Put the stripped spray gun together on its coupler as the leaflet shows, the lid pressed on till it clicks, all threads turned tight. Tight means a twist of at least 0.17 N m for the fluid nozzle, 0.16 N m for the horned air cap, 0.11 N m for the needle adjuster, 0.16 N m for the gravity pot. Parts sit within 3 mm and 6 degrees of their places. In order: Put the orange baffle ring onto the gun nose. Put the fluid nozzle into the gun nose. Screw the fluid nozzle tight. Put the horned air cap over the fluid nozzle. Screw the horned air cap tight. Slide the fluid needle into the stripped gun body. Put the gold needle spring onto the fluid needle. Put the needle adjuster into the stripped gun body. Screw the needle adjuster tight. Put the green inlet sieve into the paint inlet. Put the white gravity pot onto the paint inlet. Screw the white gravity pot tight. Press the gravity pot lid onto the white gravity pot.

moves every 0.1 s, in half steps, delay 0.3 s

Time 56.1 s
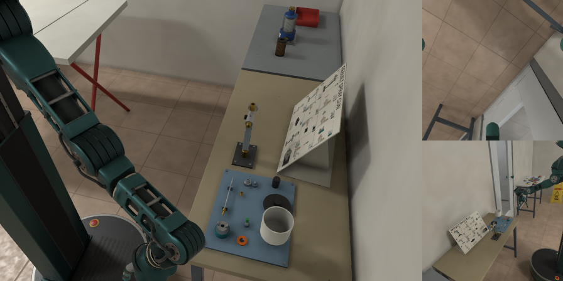C544 R471703332500600500598500480148t500416653i573542653m427542653e441627371

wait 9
R498500498500502500500
R496500489496510497500
R491498474492520497500t500503500i498499500m502499500
R480496452485536493500t500508500i493496500m507496500
R472490432479554490500t500512500i490494500m510494500
R460488418475570489500t500510500i491495500m509495500
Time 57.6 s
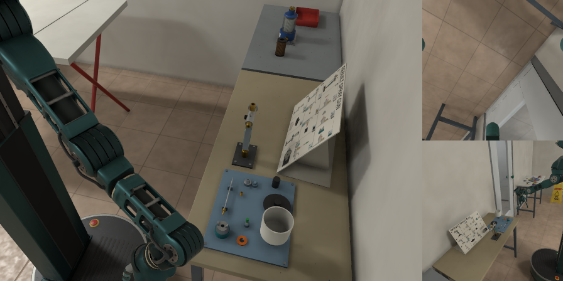C544 R471703330501600498597499476148t500416653i573542653m427542653e441626370

R454478406474580489500t500508500i491495500m509495500
R448470405474586489500t500505500i491495500m509495500
R443464410475588489500t500505500i491495500m509495500
R440456416479588492500t500506500i497498500m503498500
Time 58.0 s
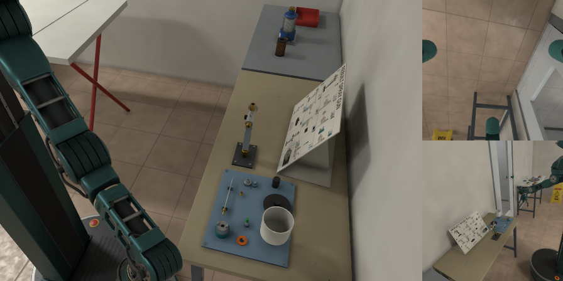C544 R465701315503598482579487440126t500429653i562536653m438536653e436626365

R435450423481588492500t500507500i497498500m503498500
R432442429485590491500t500501500i497498500m503498500
R427438434487590492500t500509501i482489499m518489499
R424428437490590490500t500501500i498499500m502499500
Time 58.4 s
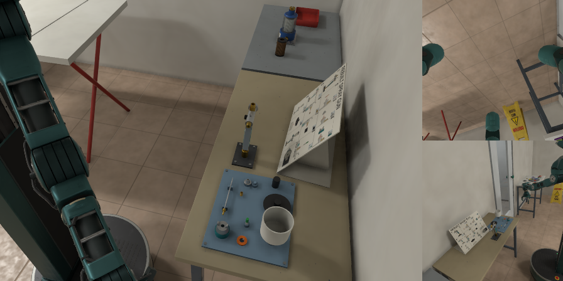C544 R453693297493594467529470409108t500436653i554531653m447531653e428622356

R421424445490590490500t500501500i499500500m501500500
R418418450492590488500t500499499i507504500m493504500
R415412456494590487500
R411408461495588485500
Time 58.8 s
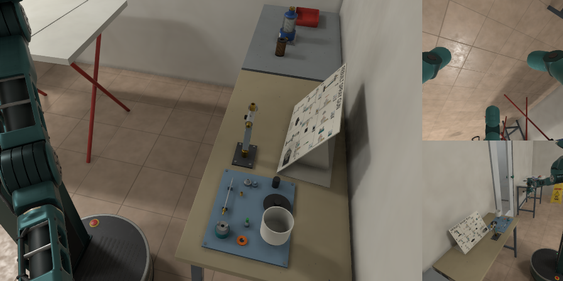C544 R437680283478592468467462413092t500442653i545526653m455526653e420616348

R411406465495586483500
R410404469495584481500
R409404475496582479500
R408402479496580477500
